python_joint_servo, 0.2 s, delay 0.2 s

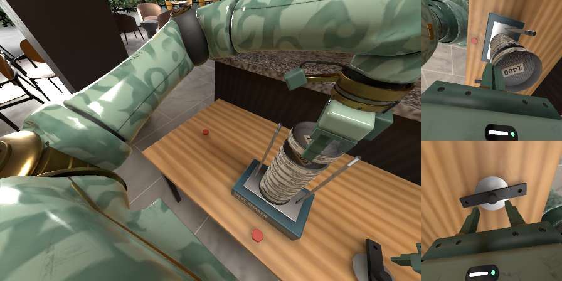R joints 100 63 -112 111 -123 82 109, 449 -324 93, 0 -1 -100, -99 -12 0, 56. L joints 116 14 -81 101 149 -122 42, 418 7 350, 0 -1 -100, 100 1 0, 3. Torso joints 264. Base. Camera 158 50 577, 51 43 -74, 64 -77 0
right.servo_j([1.739, 1.098, -1.946, 1.932, -2.143, 1.436, 1.908])
right.gripper.move(0.056)
left.servo_j([2.020, 0.251, -1.422, 1.765, 2.596, -2.131, 0.729])
left.gripper.move(0.003)
torso.move(0.264)
base.move(0.000, 0.000, 0.000)

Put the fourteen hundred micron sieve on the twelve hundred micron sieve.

right.servo_j([1.681, 1.086, -1.949, 1.903, -2.160, 1.380, 1.928])
left.servo_j([1.986, 0.262, -1.421, 1.799, 2.550, -2.111, 0.725])
left.gripper.move(0.000)
